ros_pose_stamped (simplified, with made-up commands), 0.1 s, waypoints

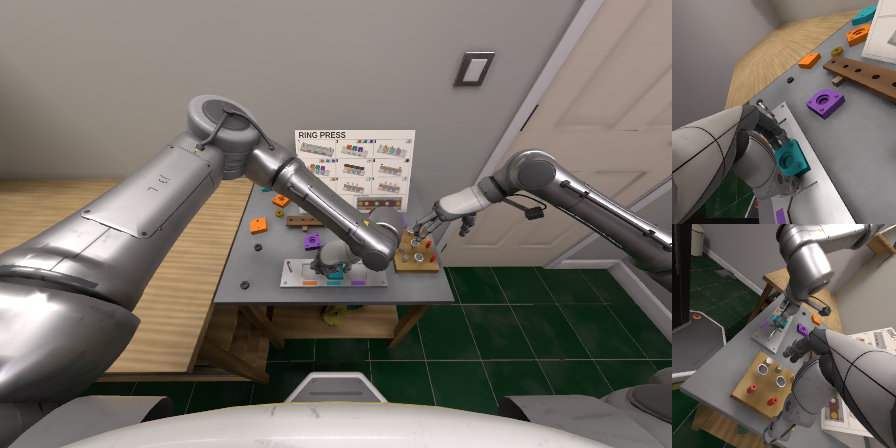R 498 -288 124, 0 0 -100, 0 100 0, 104, tips 9 -10 133, 26 112 135, 7 113 135, -10 44 71. L 449 3 30, 0 0 -100, 0 -100 0, 46, tips 13 -19 134, 26 -81 135, 7 -82 135, -11 -47 60. Base. Head 0 50. Camera 132 -3 607, 64 0 -77, 0 -100 0
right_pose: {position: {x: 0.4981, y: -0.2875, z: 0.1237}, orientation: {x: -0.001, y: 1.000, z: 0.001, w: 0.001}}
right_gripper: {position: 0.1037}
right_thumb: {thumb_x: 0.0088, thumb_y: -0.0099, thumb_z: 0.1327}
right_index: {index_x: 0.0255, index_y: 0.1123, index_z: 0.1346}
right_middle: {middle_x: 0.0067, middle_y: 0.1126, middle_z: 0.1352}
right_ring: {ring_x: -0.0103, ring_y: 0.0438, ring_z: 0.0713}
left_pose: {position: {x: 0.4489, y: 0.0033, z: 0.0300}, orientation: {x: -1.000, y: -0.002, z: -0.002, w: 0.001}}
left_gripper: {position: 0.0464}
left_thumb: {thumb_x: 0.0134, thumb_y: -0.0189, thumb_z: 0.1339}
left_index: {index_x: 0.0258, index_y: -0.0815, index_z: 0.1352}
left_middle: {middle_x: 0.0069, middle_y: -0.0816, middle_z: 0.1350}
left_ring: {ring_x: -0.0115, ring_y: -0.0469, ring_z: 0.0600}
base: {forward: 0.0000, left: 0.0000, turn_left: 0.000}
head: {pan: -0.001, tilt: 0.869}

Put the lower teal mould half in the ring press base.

right_pose: {position: {x: 0.4978, y: -0.2871, z: 0.1241}, orientation: {x: -0.002, y: 1.000, z: 0.004, w: 0.001}}
right_thumb: {thumb_x: 0.0092, thumb_y: -0.0101, thumb_z: 0.1327}
right_index: {index_x: 0.0257, index_y: 0.1122, index_z: 0.1346}
right_middle: {middle_x: 0.0066, middle_y: 0.1127, middle_z: 0.1349}
right_ring: {ring_x: -0.0104, ring_y: 0.0433, ring_z: 0.0713}
left_pose: {position: {x: 0.4489, y: 0.0033, z: 0.0300}, orientation: {x: -1.000, y: -0.002, z: -0.001, w: 0.002}}
left_gripper: {position: 0.0479}
left_thumb: {thumb_x: 0.0135, thumb_y: -0.0188, thumb_z: 0.1339}
left_index: {index_x: 0.0258, index_y: -0.0832, index_z: 0.1352}
left_middle: {middle_x: 0.0069, middle_y: -0.0833, middle_z: 0.1349}
left_ring: {ring_x: -0.0115, ring_y: -0.0463, ring_z: 0.0604}
base: {forward: 0.0001, left: -0.0008, turn_left: -0.001}
head: {pan: -0.011, tilt: 0.868}
